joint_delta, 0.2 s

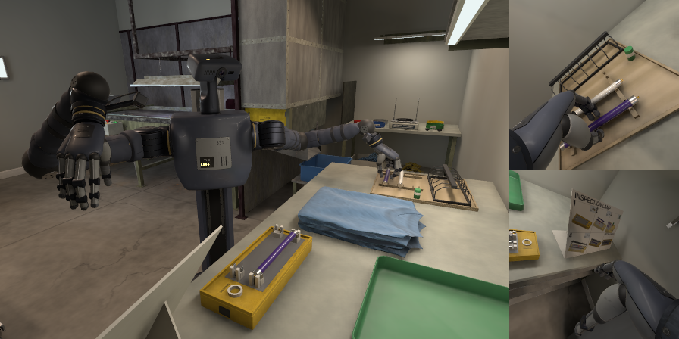R joints 89 49 -52 103 -112 102 -137, 555 -253 232, 0 0 -100, 100 0 0, 96, tips 15 -12 123, 21 106 124, 4 106 125, -13 107 122, -28 104 102. L joints 110 145 -87 102 73 -70 6, 96 728 33, 0 0 -100, -63 -78 0, 24, tips 15 -27 124, 24 -67 125, 7 -66 125, -10 -40 66, -22 -39 59. Torso joints 550. Base. Camera 1162 -51 444, -94 18 -30, 19 98 -2

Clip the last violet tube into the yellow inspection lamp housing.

L500500499500499501500498t500498500i500502500m500502500r500500500l501499500
